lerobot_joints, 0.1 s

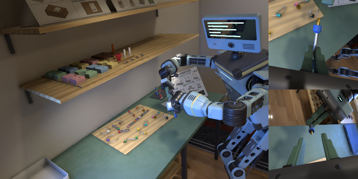R joints 117 35 -92 95 -53 45 -105, 528 -4 288, 2 81 -59, 50 51 70, 36. L joints 115 42 -94 98 118 -55 -42, 519 81 225, -1 -66 -75, -100 -2 3, 5. Torso joints 437. Base. Camera 743 1236 916, 1 -92 -40, -99 4 -12
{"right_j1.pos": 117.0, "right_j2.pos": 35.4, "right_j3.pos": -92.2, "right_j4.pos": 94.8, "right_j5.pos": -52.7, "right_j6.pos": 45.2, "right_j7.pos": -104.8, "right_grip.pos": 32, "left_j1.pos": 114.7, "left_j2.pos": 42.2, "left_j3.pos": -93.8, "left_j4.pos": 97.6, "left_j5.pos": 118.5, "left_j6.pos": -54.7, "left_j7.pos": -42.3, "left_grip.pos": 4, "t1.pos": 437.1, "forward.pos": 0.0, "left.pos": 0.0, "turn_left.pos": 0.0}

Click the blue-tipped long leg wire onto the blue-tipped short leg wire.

{"right_j1.pos": 117.0, "right_j2.pos": 35.6, "right_j3.pos": -92.2, "right_j4.pos": 94.9, "right_j5.pos": -52.7, "right_j6.pos": 45.1, "right_j7.pos": -104.8, "right_grip.pos": 32, "left_j1.pos": 114.7, "left_j2.pos": 42.1, "left_j3.pos": -93.8, "left_j4.pos": 97.6, "left_j5.pos": 118.5, "left_j6.pos": -54.7, "left_j7.pos": -42.2, "left_grip.pos": 0, "t1.pos": 437.1, "forward.pos": 0.0, "left.pos": 0.0, "turn_left.pos": 1.4}
